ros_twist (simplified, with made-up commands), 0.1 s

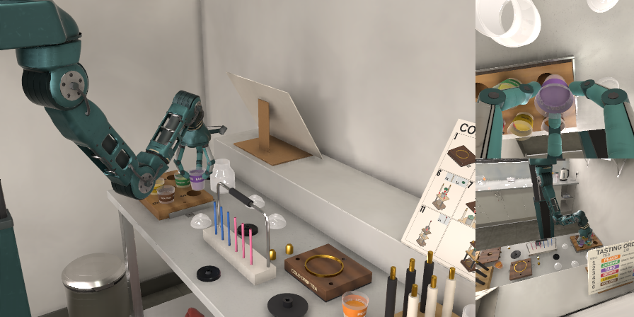R 496 217 104, 0 -1 -100, -62 -78 1, 45, tips 0 -31 152, 27 15 152, -27 15 152. Base. Camera -163 -1163 736, 47 81 -36, 86 -51 -3

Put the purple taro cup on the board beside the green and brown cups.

twist: {linear: {x: -0.019, y: 0.044, z: -0.012}, angular: {x: 0.00, y: 0.00, z: 0.00}}
gripper: {position: 0.030}
thumb: {thumb_x: 0.000, thumb_y: 0.000, thumb_z: 0.000}
index: {index_x: 0.000, index_y: 0.000, index_z: 0.000}
middle: {middle_x: 0.000, middle_y: 0.000, middle_z: 0.000}
cmd_vel: {linear: {x: 0.000, y: 0.000}, angular: {z: 0.00}}
